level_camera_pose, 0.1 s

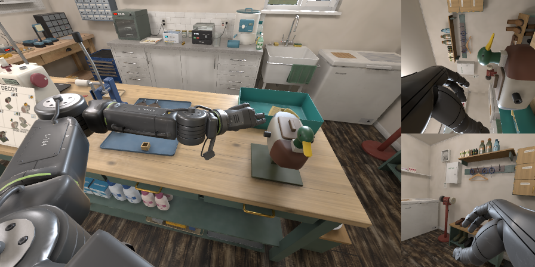R 565 395 117, 29 61 74, 88 -48 6, 34, tips 12 16 104, 20 62 105, 5 62 105, -8 33 55, -18 32 50. L 143 298 376, 44 55 71, -88 44 20, 57, tips 12 2 105, 17 -82 106, 4 -54 96, -8 -34 56, -18 -33 50. Base. Head 27 42. Camera 1473, 0 67 74, 100 0 0
R641599279529561574588452506034t500500500i500500500m500500500r500500500l500500500 L536574344544555571412544520057t500500500i500500500m500500500r500500500l500500500 B500500500 E500500

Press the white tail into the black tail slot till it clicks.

Rt500499500m501500500l501500499 L536574344544555571413544520060t500508499i496494499m501517471
